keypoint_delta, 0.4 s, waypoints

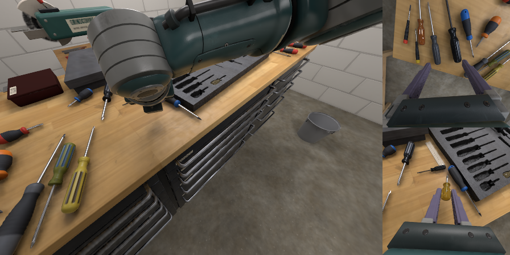R -98 212 282, -19 71 68, 96 0 27, 25. L -414 159 -68, -3 100 8, 38 -6 92, 80. Camera 283, 0 76 65, 100 0 0

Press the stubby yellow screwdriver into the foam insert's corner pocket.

R512502536584501524574500485
